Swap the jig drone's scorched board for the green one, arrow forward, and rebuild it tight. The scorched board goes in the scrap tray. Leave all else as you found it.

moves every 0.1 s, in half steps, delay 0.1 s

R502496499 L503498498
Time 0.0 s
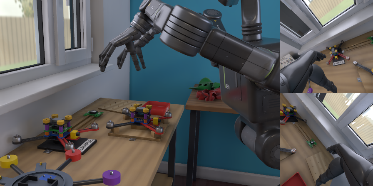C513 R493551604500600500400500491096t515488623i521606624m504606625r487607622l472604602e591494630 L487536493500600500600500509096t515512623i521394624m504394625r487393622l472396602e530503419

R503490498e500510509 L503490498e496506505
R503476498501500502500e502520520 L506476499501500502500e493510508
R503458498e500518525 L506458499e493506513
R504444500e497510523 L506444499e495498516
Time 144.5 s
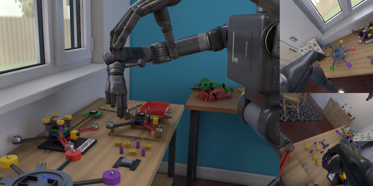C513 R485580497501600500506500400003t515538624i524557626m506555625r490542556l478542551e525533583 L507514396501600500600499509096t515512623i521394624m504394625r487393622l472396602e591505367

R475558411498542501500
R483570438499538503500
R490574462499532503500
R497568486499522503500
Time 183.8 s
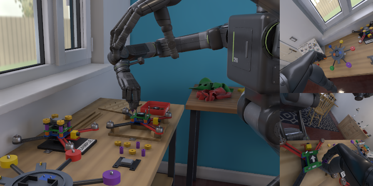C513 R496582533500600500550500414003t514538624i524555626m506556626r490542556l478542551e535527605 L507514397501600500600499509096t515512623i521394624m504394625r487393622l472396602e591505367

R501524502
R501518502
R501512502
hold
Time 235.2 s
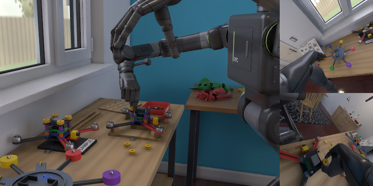C513 R497581534500600500542500409013t515528624i515568626m507545563r490543556l478542551e538527609 L507514396501600500600499509096t515512623i521394624m504394625r487393622l472396602e591505367

R475500517500478500500
R444498481500492500500i501496499
R457498448i500492498
R502498443i500488498e480496472
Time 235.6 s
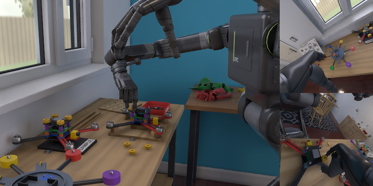C513 R491581532500600499551499414015t515527624i516569626m507545563r490543556l478542551e532528601 L508514397500600500600500509096t515512623i521394624m504394625r487393622l472396602e591505367

R556500473t500499500i499497499m500499503r500498502l500499502
R578496520i499501500m500499507r500499504l500499503
R547498558i499503500m500499507r500499503l501498505
R502500565t511505501m500500505
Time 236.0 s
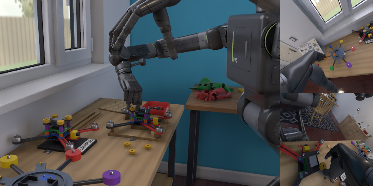C513 R500581530499600500551501414022t505518624i516566625m507543568r490541559l478541553e535527605 L507514396501600501600499509096t515512623i521394624m504394625r487393622l472396602e591505367

R447498528t508507500i500501501r500500502l501499503
R426498482t502502500m500500502r500500502l501499502
R452498444t499500500i499497500m500500502r500500502l500500502e458498441
R500500440i499490499r500500502l500500502
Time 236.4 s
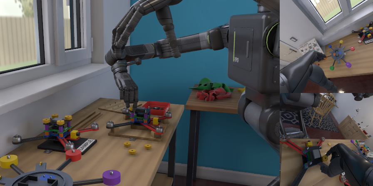C513 R492581533500600499551499414017t516526625i515574626m507543572r490541561l479539557e534528604 L508513397500600500600500509096t515512623i521394624m504394625r487393622l472396602e591505367

R556500473r500500502
R579498522i500499500m499500501r500500502
R545496559r500500502l501500501
R501498566t511505500i500501500
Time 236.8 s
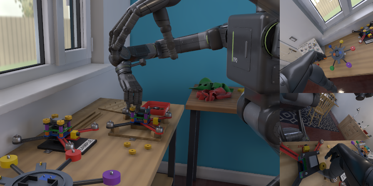C513 R501581532500600500551500414020t510520625i515567626m506543573r490541564l478539559e537528608 L507514397501600500600499509096t515512623i521394624m504394625r487393622l472396602e591505367

R447498528t508507499r500499501e482494480
R425500481t502502500m500500501r500499501
R451498443i499497499
R500498440t498499500i499490498
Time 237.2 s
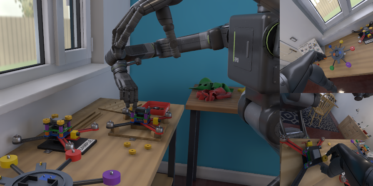C513 R492581533500600499551499414017t516526624i515574626m506543574r490540565l479539560e534527604 L508514397500600500600500509096t515512623i521394624m504394625r487393622l472396602e591505367

R559500474
R579498522t499500500i500499500
R545496559e539490556
R501498566t511506500
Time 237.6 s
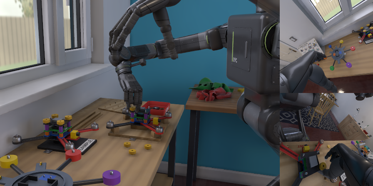C513 R501582532500600500551500414021t509520625i515568625m506543574r490540566l479539560e537527608 L507514397501600500600499509096t515512623i521394624m504394625r487393622l472396602e591505367

R447498528t508507499
R426500480t502502500
R451498443
R499498441i499490498
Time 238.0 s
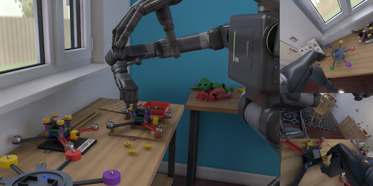C513 R492581533500600499551499414017t516526624i515573626m506543574r490540566l479539560e534528604 L508514397500600500600500509096t515512623i521394624m504394625r487393622l472396602e591505367

R557500475t499499500i500497500e512496521
R579498522
R548496560
R501498566t511506500i500500499
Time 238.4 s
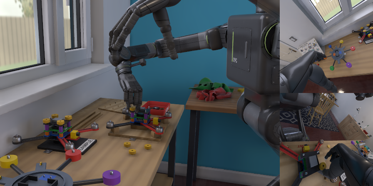C513 R501582532500600500551500414021t510520625i515568626m506543574r490540566l479539560e537527608 L507514397501600500600499509096t515512623i521394624m504394625r487393622l472396602e591505367

R447498528
R425498481t501502500
R452498444i499497500
R500500440i499490499e481498470
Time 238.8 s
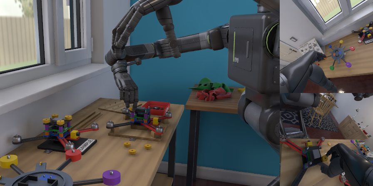C513 R491581532500600499551499414016t515526624i515571625m506543574r490540566l479539560e532528601 L508514396500600500600500509096t515512623i521394624m504394625r487393622l472396602e591505367

R557502475i500497500e514496520
R578496520
R548496560
R503498567t511505500
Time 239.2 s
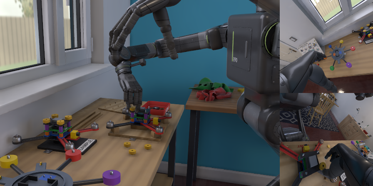C513 R499581530499600500551500414023t505518624i515568625m506543574r490540566l479539560e535527605 L507514396501600500600499509096t515512623i521394624m504394625r487393622l472396602e591505367

R447498528t507507499
R422500484t501502500
R436500472t499500500
Ri499490499
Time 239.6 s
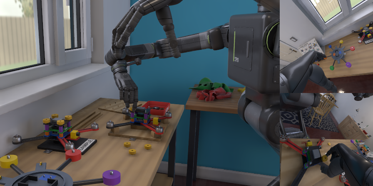C513 R490581533500600499551499414016t516526624i515571626m506543574r490540566l479539560e533528601 L508514396500600500600500509096t515512623i521394624m504394625r487393622l472396602e591505367

R494498501
R502496503501500502500i500499500
hold
Ri500501500
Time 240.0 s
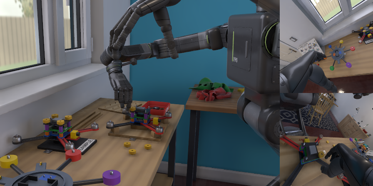C513 R489581534500600500551500414015t515526624i515568626m506543574r490540566l479539560e532527601 L507514397501600500600499509096t515512623i521394624m504394625r487393622l472396602e591505367

R511500482
R526500457e493498492
R553498461e505498509
R577496498e530498545
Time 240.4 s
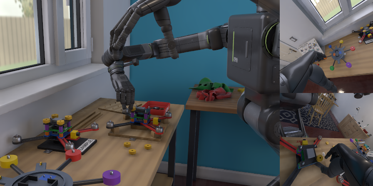C513 R494582527500600501551501414015t515525624i515568626m506543574r490540566l479539560e532527600 L507514396501600500600499509096t515512623i521394624m504394625r487393622l472396602e591505367

R563498542e541496560
R522500568t507503500
R474498551t513510500
R430498505t504504500
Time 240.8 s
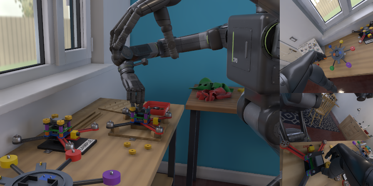C513 R498581537499600500551501414016t515525624i515568626m506543574r490540566l479539560e537527609 L507514397500600500600500509096t515512623i521394624m504394625r487393622l472396602e591505367

R436500460t500501500
R473498437i499492499
R532500454i500493499e497498495
R575498499i500498500e528494542
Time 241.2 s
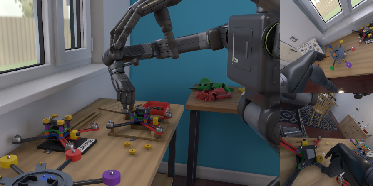C513 R493582527500600501551500414015t515526624i515568626m506543574r490540566l479539560e532528600 L507514396501600501600499509096t515512623i521394624m504394625r487393622l472396602e591505367

R564496544
R525500569
R475498549t512509500
R430498505t503503500
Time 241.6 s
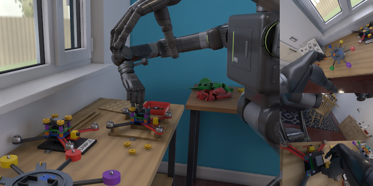C513 R498581537499600500551501414016t515525624i515568626m506543574r490540566l479539560e538527609 L508513397500600500600500509096t515512623i521394624m504394625r487393622l472396602e591505367

R437498458t500501500
R471498436e466498452
R532500454t499500500i499494499
R575500499i500499499
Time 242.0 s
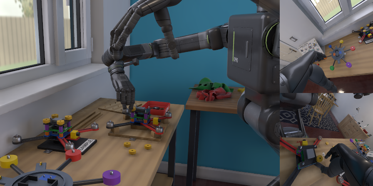C513 R492582528500600500551500414015t515526625i515569626m506543574r490540566l479539560e532527600 L507514396501600500600499509096t515512623i521394624m504394625r487393622l472396602e591505367

R567496545
R526498570
R475498549t513509500
R427498505t504504499e467496459
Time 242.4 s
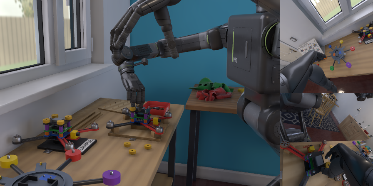C513 R499581537499600500551501414015t515525625i516568625m506543574r490540566l479539560e538527609 L508513397500600500600500509096t515512623i521394624m504394625r487393622l472396602e591505367

R435500459t500501500
R472498438t499499500
R533502454i499493499
R575498499i499498500
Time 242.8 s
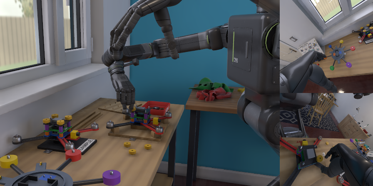C513 R493582527500600501551500414015t515526624i515568625m506543574r490540566l479539560e532528600 L507514396501600501600499509096t515512623i521394624m504394625r487393622l472396602e591505367

R566496543
R525498569e534490548
R475498549t511509500
R428498506t503504500
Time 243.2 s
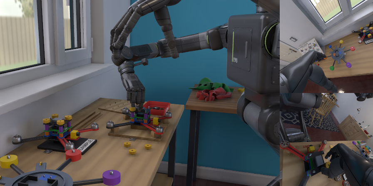C513 R500582536499600500551501414017t514524624i515568625m506543574r490540566l479539560e537527608 L507513397500600500600500509096t515512623i521394624m504394625r487393622l472396602e591505367

R436500460t500501500
R471498436
R532500454i500494499
R574498497i500498500e528496542
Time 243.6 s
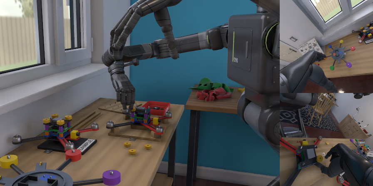C513 R492582528500600500551500414015t515526624i515569625m506543574r490540566l479539560e532528600 L507514396501600500600499509096t515512623i521394624m504394625r487393622l472396602e591505367

R566498543e542490561
R525498569i500500501
R476500551t512509500i501500500
R428498506t504504500i500500499
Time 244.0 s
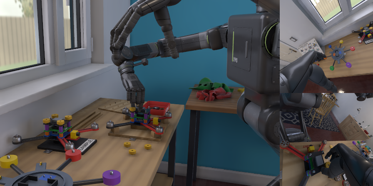C513 R500582536499600500551501414017t514524625i515568626m506543574r490540566l479539560e537527608 L507514397500600500600500509096t515512623i521394624m504394625r487393622l472396602e591505367

R438498459t501501500
R471496436t499500500i499493499
R532500454i500494500e498500497
R574500497i500498500e529496543
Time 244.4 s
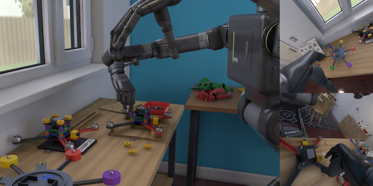C513 R493582527500600501551500414015t516526625i515569625m506543574r490540566l479539560e532528600 L507514396501600501600499509096t515512623i521394624m504394625r487393622l472396602e591505367

R566496543t499499500e542492561
R526498570t506501500e534494548
R477498552t515507500e505496509
R430498505t505504499e469500458
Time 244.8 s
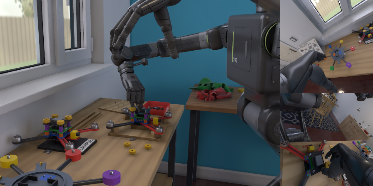C513 R500582536499600500551501414017t514524625i516568625m506543574r490540566l479539560e537527608 L507514397500600500600499509096t515512623i521394624m504394625r487393622l472396602e591505367

R428500474t500501500
R447498479
Ri500491499
Ri500498500
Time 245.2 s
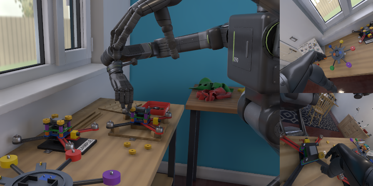C513 R489582533500600500551500414015t515525624i515568625m506543574r490540566l479539560e532527601 L507514396501600501600499509096t515512623i521394624m504394625r487393622l472396602e591505367

hold
hold
hold
hold
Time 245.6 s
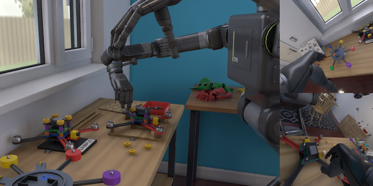C513 R489582533500600500551500414015t515525624i516568625m506543574r490540566l479539560e532527601 L507514397500600500600499509096t515512623i521394624m504394625r487393622l472396602e591505367

R502498499
hold
hold
hold
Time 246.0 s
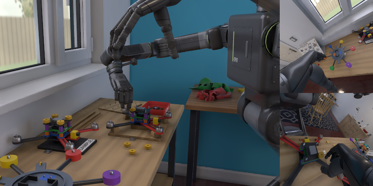C513 R489582533500600500551500414015t515525624i516568625m506543574r490540566l479539560e532527601 L507514397501600500600499509096t515512623i521394624m504394625r487393622l472396602e591505367

R517498474
R538498453
R567500472
R576498521
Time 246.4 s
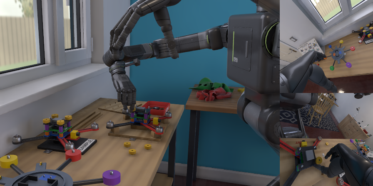C513 R495582527500600501551501414016t514525624i516568625m506543574r490540566l479539560e532528601 L507514396501600500600499509096t515512623i521394624m504394625r487393622l472396602e591505367

R545498559e540492558
R506500568t513505501e524490535
R483502530t515508500
R476498482t503503500
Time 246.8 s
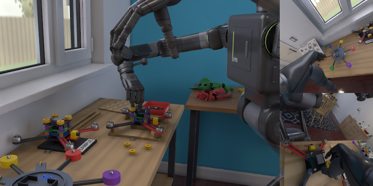C513 R499582537499600500551501414016t515524625i516568625m506543574r490540566l479539560e538526609 L507514397500600500600499509096t515512623i521394624m504394625r487393622l472396602e591505367

R486498467t499500500
R493498483i499500500
hold
hold
